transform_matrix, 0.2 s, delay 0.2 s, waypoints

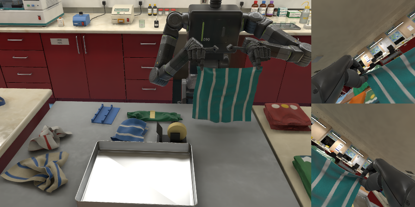R 529 -119 1077, 82 0 -57, 57 0 82, 0, tips 15 42 123, 17 55 124, 6 45 63, -10 43 56, -22 42 51. L 522 122 1083, 82 0 -57, -57 0 -82, 0, tips 17 -40 124, 17 -54 124, 7 -45 63, -10 -43 56, -22 -42 51. Base. Camera 1579 -262 1520, -86 -4 -51, -5 100 0
right matrix: 0.000 0.569 0.822 0.529 1.000 -0.003 0.003 -0.119 0.004 0.822 -0.569 1.077; gripper: 0.000; thumb: 0.015 0.042 0.123; index: 0.017 0.055 0.124; middle: 0.006 0.045 0.063; ring: -0.010 0.043 0.056; little: -0.022 0.042 0.051
left matrix: -0.005 -0.569 0.822 0.522 -1.000 0.003 -0.004 0.122 0.000 -0.822 -0.569 1.083; gripper: 0.000; thumb: 0.017 -0.040 0.124; index: 0.017 -0.054 0.124; middle: 0.007 -0.045 0.063; ring: -0.010 -0.043 0.056; little: -0.022 -0.042 0.051
base: 0.000 0.000 0.000

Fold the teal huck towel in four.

right matrix: 0.000 0.597 0.802 0.538 1.000 0.000 0.000 -0.113 0.000 0.802 -0.597 1.052; gripper: 0.001; thumb: 0.016 0.051 0.119; index: 0.018 0.045 0.121; little: -0.021 0.041 0.051
left matrix: -0.005 -0.599 0.801 0.532 -1.000 0.009 0.001 0.128 -0.008 -0.801 -0.599 1.058; thumb: 0.017 -0.051 0.120; index: 0.018 -0.044 0.121; ring: -0.010 -0.042 0.056; little: -0.021 -0.042 0.051
